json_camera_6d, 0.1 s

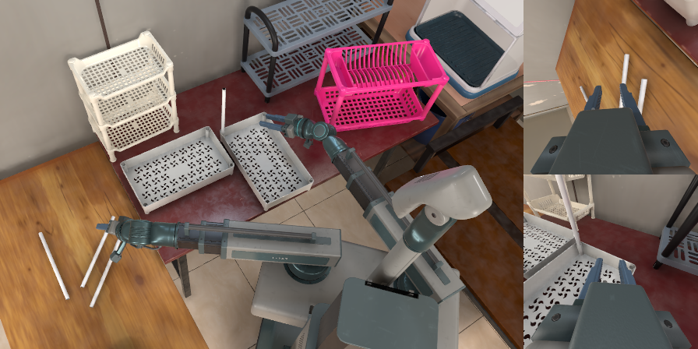R 16 -192 1704, -79 -23 57, 55 -67 50, 30. L -491 171 1514, -65 4 76, 71 38 59, 34. Camera 2214, 9 -51 -85
{"right": {"position": [0.016, -0.192, 1.704], "rotation": [-0.267, -0.706, -0.656, 0.550, -0.671, 0.497], "gripper": 0.030}, "left": {"position": [-0.491, 0.171, 1.514], "rotation": [0.259, -0.926, 0.275, 0.711, 0.376, 0.595], "gripper": 0.034}}

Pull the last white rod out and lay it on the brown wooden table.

{"right": {"position": [-0.002, -0.194, 1.705], "rotation": [-0.313, -0.659, -0.684, 0.424, -0.742, 0.520], "gripper": 0.030}, "left": {"position": [-0.476, 0.142, 1.516], "rotation": [0.328, -0.939, 0.108, 0.727, 0.324, 0.605], "gripper": 0.034}}
